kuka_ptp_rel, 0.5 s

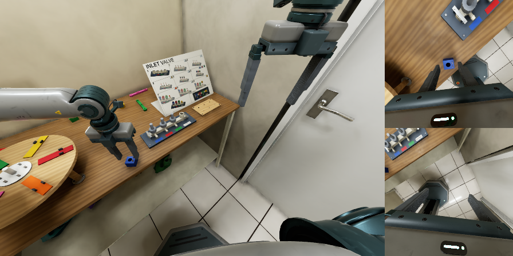R joints -12 137 40 125 -42 79 -121, 391 -268 315, 0 0 -100, -12 -99 0, 128. L joints 103 45 -103 131 -86 81 -103, 456 193 60, 0 0 -100, -13 -99 0, 58. Torso joints 636. Base. Camera 133 -15 513, 69 -12 -72, -18 -98 0

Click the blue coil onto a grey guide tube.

R: PTP_REL {A1 0.05, A2 -0.03, A3 0.00, A4 0.05, A5 0.00, A6 0.00, A7 0.02}
L: PTP_REL {A1 -3.57, A2 -0.17, A3 -1.43, A4 0.06, A5 -4.56, A6 -1.42, A7 0.80}
